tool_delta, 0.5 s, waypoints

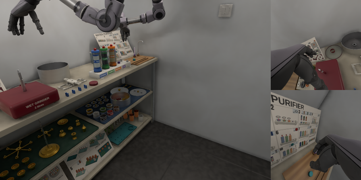R -114 229 1605, 1 100 0, 21 0 98, 30, tips 15 25 124, 23 70 125, 5 70 125, -11 40 66, -27 38 60. L -498 68 826, 0 100 0, 99 0 -17, 96, tips 15 12 123, 26 -105 124, 5 -106 125, -16 -106 122, -40 -102 103. Base. Camera 1252, -1 42 91, 100 3 0

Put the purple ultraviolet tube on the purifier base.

R434634569500500500497t500501500i500499500m500498501r500500501l500500501 L500500500 B500500500
